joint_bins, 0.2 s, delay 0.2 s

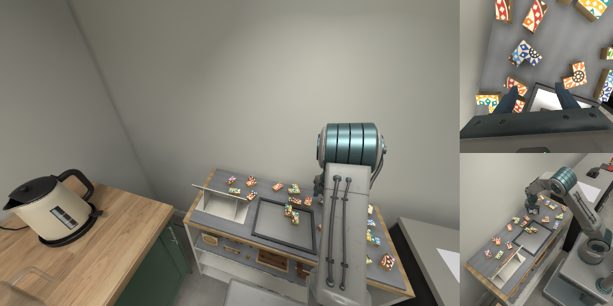R joints -9 39 -24 103 15 41 46, 566 -98 903, 0 -9 -100, -92 -39 4, 71. Torso joints 532. Base. Camera 6 174 1555, 75 22 -62, 28 -96 0

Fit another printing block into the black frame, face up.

155 139 140 103 123 139 85 165 128 128 128 128
